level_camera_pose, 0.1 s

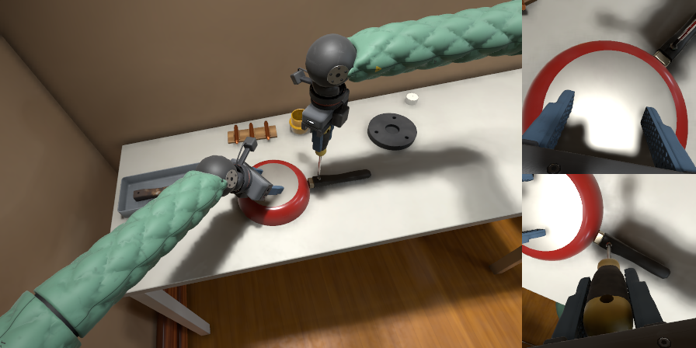R 93 532 469, 0 100 0, 62 0 79, 33. L -43 654 445, 47 77 44, 68 0 -73, 70. Base. Camera 716, -8 81 58, 100 10 0
R523633367500600500562500579033 L489663361547577544568500427070 B500500500

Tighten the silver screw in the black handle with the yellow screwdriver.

R523634367500600500545500589000 L489665361546577543568500427070
